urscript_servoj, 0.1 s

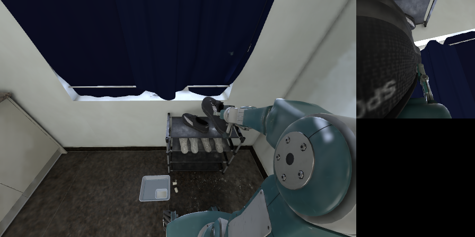R joints 23 1 128 84 29 -90, 497 -100 1060, 79 19 -58, -6 97 23, 6. Base. Head -6 43. Camera 24 146 1488, 73 -7 -68, -10 -100 0
servoj([0.4089, 0.0125, 2.2303, 1.4643, 0.5134, -1.5722])
rq_move(233)
set_base([0.000, 0.000, 0.0000])
set_head([-0.0994, 0.7488])

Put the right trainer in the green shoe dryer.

servoj([0.4073, 0.0097, 2.2322, 1.4698, 0.5115, -1.5781])
rq_move(254)
set_base([-0.001, 0.009, 0.0123])
